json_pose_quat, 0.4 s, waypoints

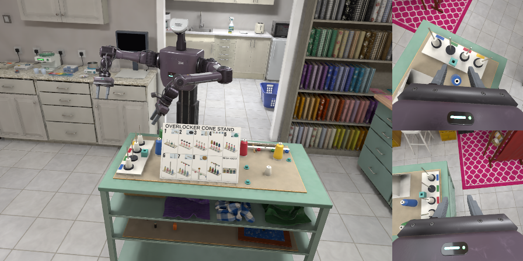R 605 -291 1159, 56 15 -82, 26 -97 0, 46. L 588 40 1059, 28 -46 -84, -81 -58 5, 51. Base. Camera 1969 773 1808, -84 -28 -46, -33 94 4
{"right": {"position": [0.605, -0.291, 1.159], "rotation": [0.040, -0.945, -0.124, -0.299], "gripper": 0.046}, "left": {"position": [0.588, 0.040, 1.059], "rotation": [0.149, 0.855, -0.435, 0.240], "gripper": 0.051}, "base": [0.000, 0.000, 0.000]}

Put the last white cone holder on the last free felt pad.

{"left": {"position": [0.573, 0.182, 1.111], "rotation": [0.111, 0.934, -0.233, 0.246]}}
